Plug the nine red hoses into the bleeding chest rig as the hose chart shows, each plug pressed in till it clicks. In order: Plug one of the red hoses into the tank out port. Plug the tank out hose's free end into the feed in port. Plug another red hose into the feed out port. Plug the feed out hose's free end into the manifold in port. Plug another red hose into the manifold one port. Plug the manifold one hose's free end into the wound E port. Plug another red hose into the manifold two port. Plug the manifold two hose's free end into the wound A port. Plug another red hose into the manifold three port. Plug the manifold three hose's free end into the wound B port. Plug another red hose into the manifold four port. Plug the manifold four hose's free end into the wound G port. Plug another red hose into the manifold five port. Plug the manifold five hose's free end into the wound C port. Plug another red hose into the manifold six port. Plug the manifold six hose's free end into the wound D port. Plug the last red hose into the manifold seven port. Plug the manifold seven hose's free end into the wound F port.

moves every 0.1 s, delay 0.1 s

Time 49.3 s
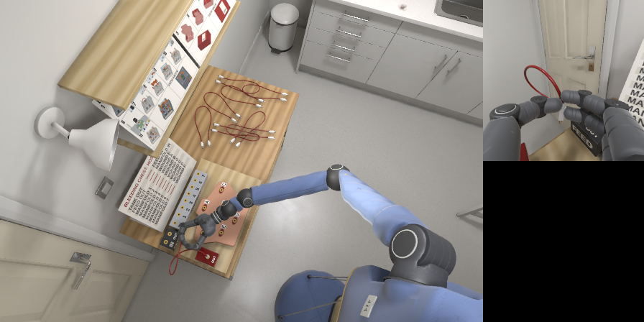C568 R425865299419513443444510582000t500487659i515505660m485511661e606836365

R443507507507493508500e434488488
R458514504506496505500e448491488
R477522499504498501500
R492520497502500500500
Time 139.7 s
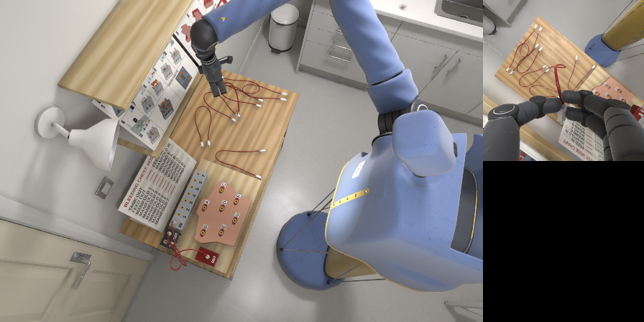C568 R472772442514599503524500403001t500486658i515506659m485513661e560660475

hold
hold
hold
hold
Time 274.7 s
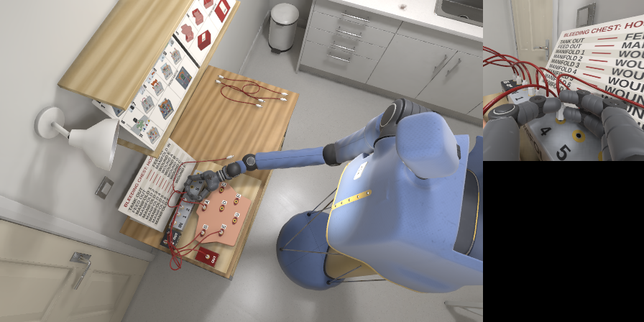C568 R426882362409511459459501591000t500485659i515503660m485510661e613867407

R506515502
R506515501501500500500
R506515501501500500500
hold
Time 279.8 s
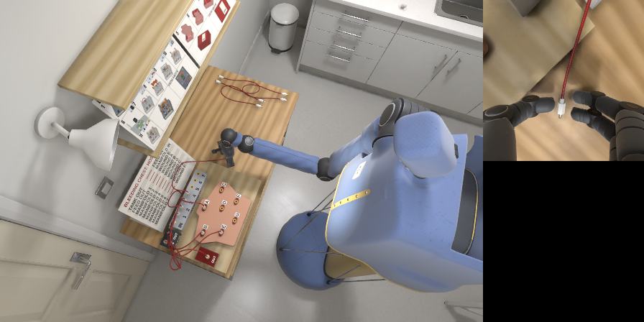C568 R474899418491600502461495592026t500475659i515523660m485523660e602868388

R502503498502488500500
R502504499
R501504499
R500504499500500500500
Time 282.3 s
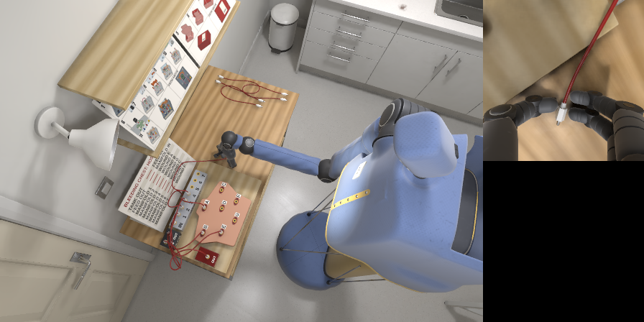C568 R475905418492600503448493585016t500480659i515519660m485519660e604868386

Rt500503500i500495500m500495500
Rt500503500i500495500m500495500
Rt500499500i500495500m500495500
Ri500495500m500501500
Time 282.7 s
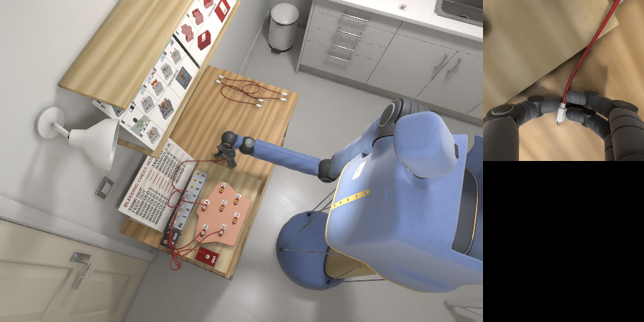C568 R475905418491600503448493585009t500483659i515514660m485514660e604868386

Ri500494500
Ri500494500
Ri500494499
Rt500503499i500498498m500498499
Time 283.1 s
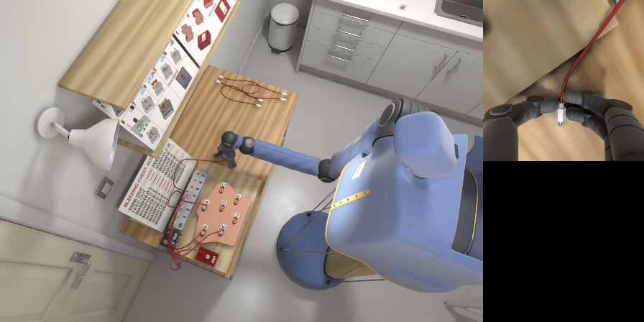C568 R475905418491600503448493585008t500481659i515508661m485515660e604868386

Rt500506498i500497497m500495498
Rt500507497i500496497
Rm500495498
Rm500495498
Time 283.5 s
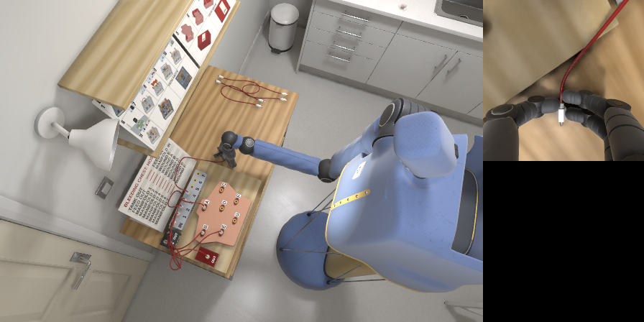C568 R475905418491600503448493585004t500483658i515507660m485514660e604868386

Rt500506498i500495498
Rt500506497i500495497m500494497
R501499499i500494497
Rt500507497m500493497
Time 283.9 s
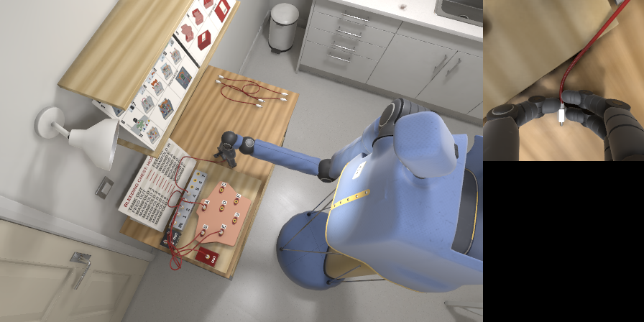C568 R475905418492600503448493585003t500484658i515506660m485514660e604868386

hold
R500499499
Ri500493496
Rt500507496m500492497
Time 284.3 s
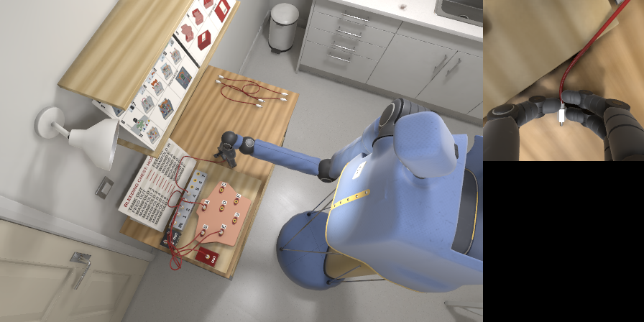C568 R475905418492600503448493585003t500485658i515506660m485514660e604868386

Rt500505498i500495497m500494498
Rt500503499i500497498m500496499
R501496498
R501494498
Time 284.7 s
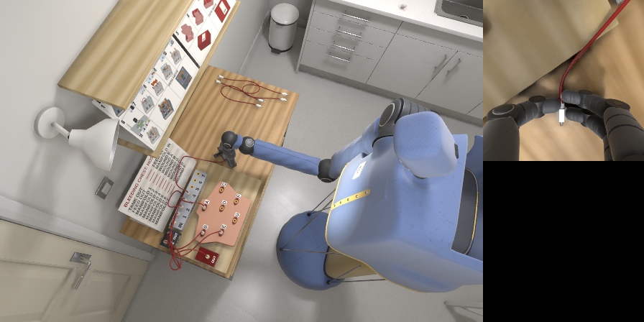C568 R475905418492600503448493585003t500485658i515506661m485514660e604868386

R500492499
R500490499t500504498i500496498m500496498
R500489499t500505498i500495498m500496498
R500492499t500505497
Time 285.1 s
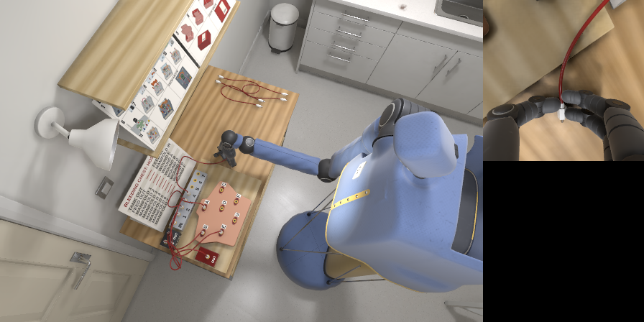C568 R475902418491600503448493585003t500484659i515506661m485513661e604868386

R501496499t500506497i500495497m500495498
Ri500494497
hold
hold
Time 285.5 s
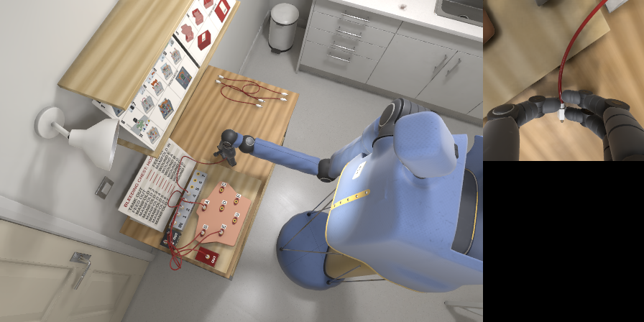C568 R475900418491600503448493585002t500484659i515506661m485513660e603868386

R500496499m500494497
R500493499
R501486498
R502478496
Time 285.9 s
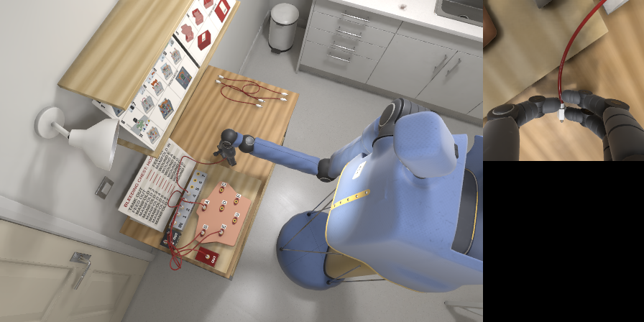C568 R475899418491600503448493585002t500484659i515506661m485512660e603868386

R503468492500500501500
R505459487500501502500t500507496i500494496
R508451481499504505500
R510448477499506508500t500509496i500493496m500493497
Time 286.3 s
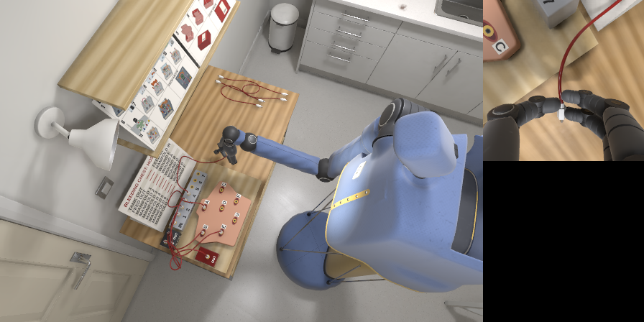C568 R476883414488599503450492586002t500484659i515506661m485512660e602868386

R510449474498509511500t500510495i500492495m500492496
R509452473497513514500t500511494i500491494m500491496
R507456470495515516500t500512493i500489493m500490495e516504489
R505460469494517516500t500513492m500489494e516503492
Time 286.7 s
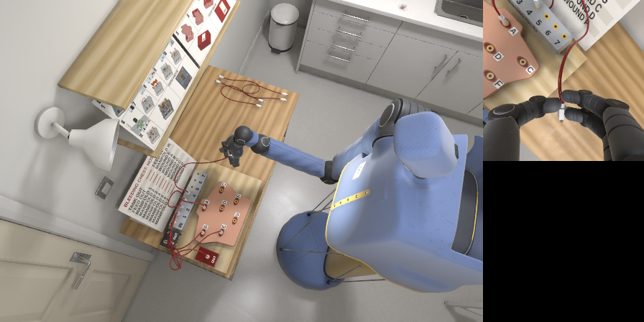C568 R480862403470595503467487593002t500485659i515505661m485512660e607869384

R504461467492518514500i500489493e514502500
R503463466491518513500e511501508
R502465465490518512500
R502466464489517511500
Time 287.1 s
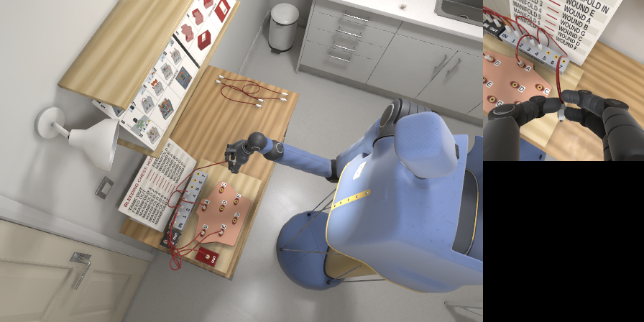C568 R481845389452587503496494600001t500485659i515505661m485512660e613870386

R502467465489516509500
R502468464488516507500
R501469461487515506500
R501469458487514505500
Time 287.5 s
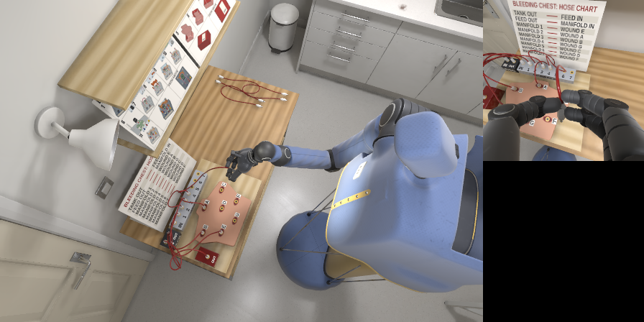C568 R482831374442581503521511597001t500485659i515505661m485512660e610868400

R501470453486513503500
R501471449486512502500
R501475444486510500500
R501481443487507498500
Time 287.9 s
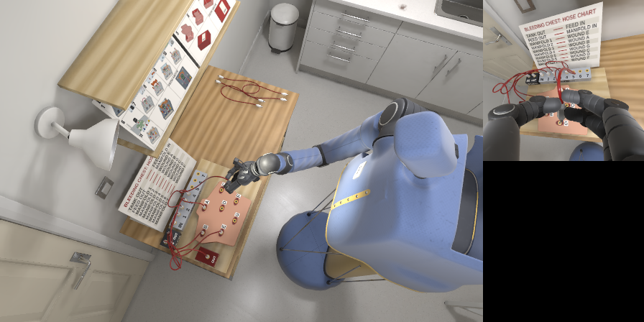C568 R482820356438579500537528588001t500485659i515505662m485512660e596864404

R501488439488503498500
R501495439489499499500
R503504441489495503500
R504512443490492509500e536514473
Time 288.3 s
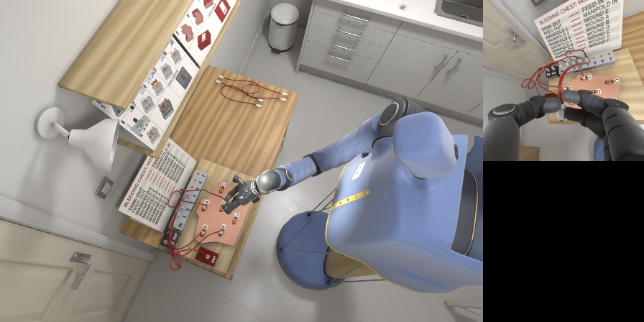C568 R482816328440579488542544579001t500485659i515505662m485512660e585862392

R504518448492488513500e552516482
R503522454494485515500e563517480
R503524466498486515500e566515477
R503524478501489513500e564512469
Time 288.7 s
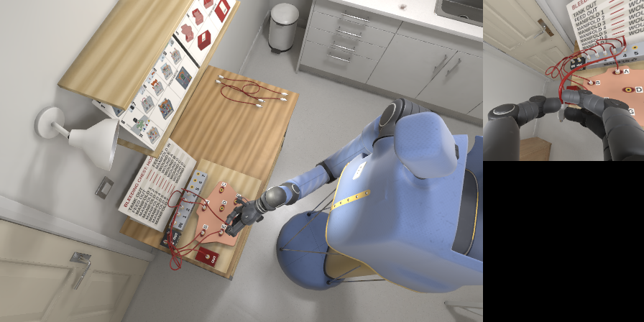C568 R483824306431565469519557580001t500485659i515506662m485512660e602868384

R502524483502489511500e564508461
R502529490505489513500e560505477
R502539502510486517500e551503518
R504541512513485518500e543500542
